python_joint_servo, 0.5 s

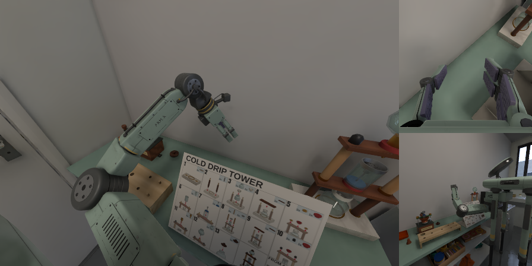R joints -82 89 55 108 -110 -87 -167, 687 139 1042, 44 -43 -79, -70 -71 0, 69. Torso joints 600. Base. Camera 235 39 1347, 73 36 -57, 44 -90 0
arm.servo_j([-1.437, 1.548, 0.955, 1.882, -1.928, -1.523, -2.908])
arm.gripper.move(0.069)
torso.move(0.600)
base.move(0.000, 0.000, 0.000)

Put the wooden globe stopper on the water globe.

arm.servo_j([-1.594, 1.440, 1.050, 1.826, -1.800, -1.488, -2.812])
torso.move(0.601)
